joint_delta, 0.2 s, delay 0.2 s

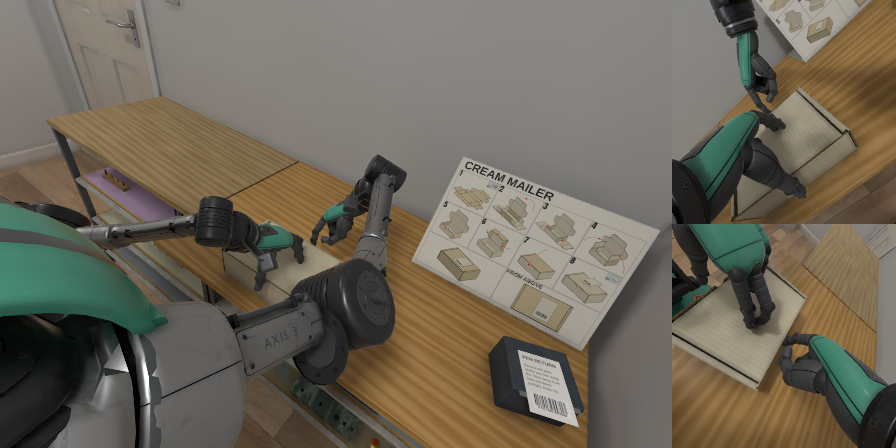R joints 68 13 -50 50 70 -88 -67, 583 -88 844, -2 -25 -97, -7 97 -24, 0, tips 33 78 94, 31 111 121, 5 41 64, -10 37 59, -22 37 54. L joints 28 12 -55 113 -9 -90 52, 437 -37 841, 9 0 -100, -99 7 -9, 95, tips 15 7 125, 24 -101 125, 6 -107 124, -10 -40 66, -22 -39 59. Torso joints 258. Base. Camera 96 -361 1354, 67 41 -62, 60 -79 14

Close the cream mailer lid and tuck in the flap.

R474558530602522507571500t500500501i498499500m500500500r500500501l500500500 L514557527558594523432491t500500500i500502501m500516502r500500500l500500500 B500500500
